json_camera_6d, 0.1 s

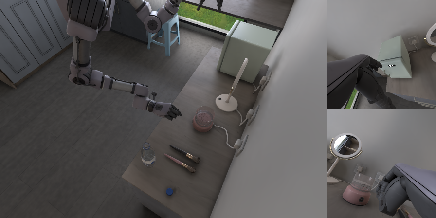R 84 33 1006, 79 49 35, 47 -12 -88, 0, tips 23 42 81, 20 47 124, 5 44 74, -11 40 66, -27 37 60. L 251 -555 1048, 0 57 82, -100 4 -3, 96, tips 15 12 123, 26 -105 124, 5 -106 125, -16 -106 122, -40 -102 103. Base. Camera 930, 0 -57 -82
{"right": {"position": [0.084, 0.033, 1.006], "rotation": [0.388, -0.861, 0.329, 0.467, -0.124, -0.875], "gripper": 0.000, "thumb": [0.023, 0.042, 0.081], "index": [0.020, 0.047, 0.124], "middle": [0.005, 0.044, 0.074], "ring": [-0.011, 0.040, 0.066], "little": [-0.027, 0.037, 0.060]}, "left": {"position": [0.251, -0.555, 1.048], "rotation": [0.054, 0.822, -0.567, -0.999, 0.045, -0.031], "gripper": 0.096, "thumb": [0.015, 0.012, 0.123], "index": [0.026, -0.105, 0.124], "middle": [0.005, -0.106, 0.125], "ring": [-0.016, -0.106, 0.122], "little": [-0.040, -0.102, 0.103]}, "base": [0.000, 0.000, 0.000]}

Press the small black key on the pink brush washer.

{"right": {"position": [0.086, 0.035, 1.008], "rotation": [0.388, -0.861, 0.329, 0.467, -0.124, -0.875], "gripper": 0.000, "thumb": [0.022, 0.043, 0.080], "index": [0.020, 0.046, 0.124], "middle": [0.005, 0.044, 0.074], "ring": [-0.011, 0.040, 0.067], "little": [-0.027, 0.037, 0.060]}, "left": {"position": [0.251, -0.555, 1.047], "rotation": [0.054, 0.822, -0.567, -0.999, 0.045, -0.031], "gripper": 0.096, "thumb": [0.015, 0.012, 0.123], "index": [0.026, -0.105, 0.124], "middle": [0.005, -0.106, 0.125], "ring": [-0.016, -0.106, 0.122], "little": [-0.040, -0.102, 0.103]}, "base": [0.000, 0.000, 0.000]}
